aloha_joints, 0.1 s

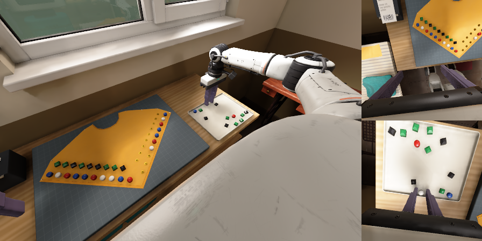R joints 66 64 -73 69 -98 82 3, 489 -512 824, 0 0 -100, 0 100 0, 28. L joints 104 59 -81 126 -71 102 -110, 340 230 1040, 0 0 -100, 0 -100 0, 128. Torso joints 357. Base. Camera 132 -47 1323, 52 -39 -76, -60 -80 0
[1.821, 1.030, -1.418, 2.199, -1.244, 1.787, -1.926, 1.00, 1.159, 1.118, -1.276, 1.199, -1.704, 1.436, 0.060, 0.22, 0.357, 0.000, 0.000, 0.000]

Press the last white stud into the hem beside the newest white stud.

[1.821, 1.030, -1.418, 2.199, -1.244, 1.787, -1.927, 1.00, 1.149, 1.115, -1.277, 1.195, -1.705, 1.423, 0.059, 0.22, 0.357, 0.000, 0.000, 0.000]
